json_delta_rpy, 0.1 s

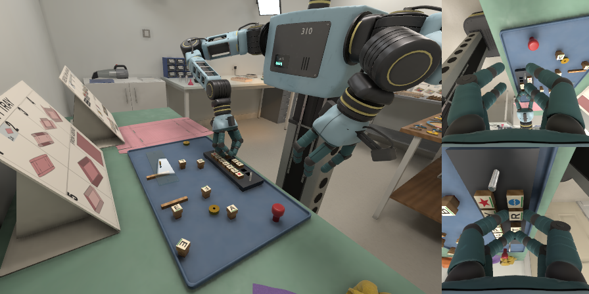R 308 -32 49, -1 42 -91, -100 -2 0, 17, tips 19 -16 130, 19 18 131, -19 6 128, -19 -8 128. L 306 265 169, -5 -35 -94, 99 -14 0, 31, tips 19 23 131, 19 -24 132, -19 -23 131, -19 23 131. Base. Camera 671 471 374, -49 -75 -44, -85 52 6

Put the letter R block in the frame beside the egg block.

{"right": {"position": {"x": 0.4, "y": 0.1, "z": -0.1}, "grip": 0.24, "thumb": {"thumb_x": 0.3, "thumb_y": -3.8, "thumb_z": 0.2}, "index": {"index_x": 0.0, "index_y": 3.3, "index_z": 0.2}, "middle": {"middle_x": 0.0, "middle_y": 7.4, "middle_z": 1.3}, "ring": {"ring_x": 0.0, "ring_y": -6.3, "ring_z": 1.3}}, "left": {"position": {"x": 15.9, "y": -10.5, "z": 0.8}, "rotation": {"roll": -0.5, "pitch": 0.4, "yaw": -10.9}}}
